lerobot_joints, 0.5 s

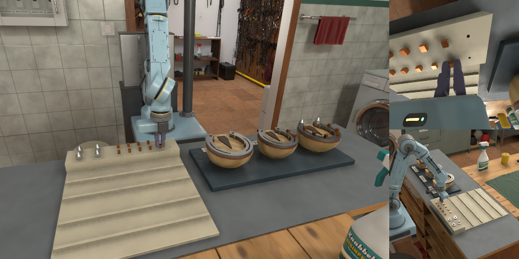R joints 9 15 1 133 -11 36 -17, 402 -50 60, 0 -1 -100, -1 100 -1, 8. Torso joints 437. Base. Camera 1159 -196 486, -85 30 -44, 31 95 3
{"j1.pos": 9.1, "j2.pos": 15.4, "j3.pos": 1.2, "j4.pos": 133.4, "j5.pos": -10.6, "j6.pos": 36.3, "j7.pos": -16.5, "grip.pos": 11, "t1.pos": 437.3, "forward.pos": 0.0, "left.pos": 0.0, "turn_left.pos": 0.0}

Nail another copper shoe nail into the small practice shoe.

{"j1.pos": 4.9, "j2.pos": 8.1, "j3.pos": 3.4, "j4.pos": 124.7, "j5.pos": -15.8, "j6.pos": 55.2, "j7.pos": -15.7, "grip.pos": 0, "t1.pos": 437.3, "forward.pos": 0.0, "left.pos": -0.1, "turn_left.pos": 0.0}
